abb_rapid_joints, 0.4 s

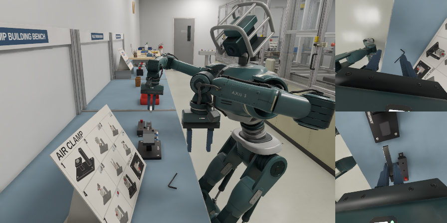R joints 110 41 -98 109 -78 89 -11, 435 -151 173, 8 -2 -100, 98 -21 8, 11. L joints 118 76 -104 114 101 -100 -64, 382 358 181, 1 0 -100, 98 -21 1, 50. Torso joints 336. Base. Camera 661 1001 517, -25 -92 -30, -97 26 0
T_ROB_R: MoveAbsJ [110.2,40.6,-98.1,108.7,-78.4,89.2,-11.1], vmax, fine, tool0;
T_ROB_R: g_MoveTo 11.2;
T_ROB_L: MoveAbsJ [118.4,75.6,-103.6,113.6,101.5,-99.6,-64.3], vmax, fine, tool0;
T_ROB_L: g_MoveTo 49.9;
Set_torso [336.1];
Set_base [0.0,0.0,0.0];

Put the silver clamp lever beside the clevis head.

T_ROB_R: MoveAbsJ [109.8,22.3,-97.7,95.6,-79.2,87.4,-6.0], vmax, fine, tool0;
T_ROB_R: g_MoveTo 0.0;
